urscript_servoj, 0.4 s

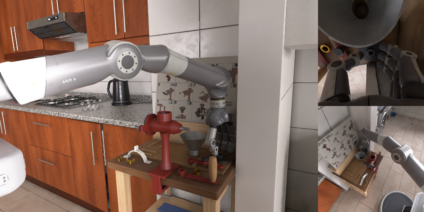R joints 20 71 10 37 -34 82 -33, 804 -234 52, 5 -3 -100, 100 -7 5, 39, tips 0 -32 176, 30 30 178, 0 30 178, -30 30 178. Torso joints 796. Base. Camera 10 -628 389, 73 66 -18, 66 -75 -4
servoj([0.3559, 1.2420, 0.1720, 0.6434, -0.5958, 1.4356, -0.5799])
rq_move(190)
set_thumb([0.000, -0.032, 0.176])
set_index([0.030, 0.030, 0.178])
set_middle([0.000, 0.030, 0.178])
set_ring([-0.030, 0.030, 0.178])
set_torso([0.796])
set_base([0.000, 0.000, 0.0000])

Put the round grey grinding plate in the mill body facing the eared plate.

servoj([0.3548, 1.2563, 0.1725, 0.6441, -0.5907, 1.4161, -0.5703])
rq_move(189)
set_thumb([0.000, -0.032, 0.175])
set_base([0.000, 0.000, -0.0003])
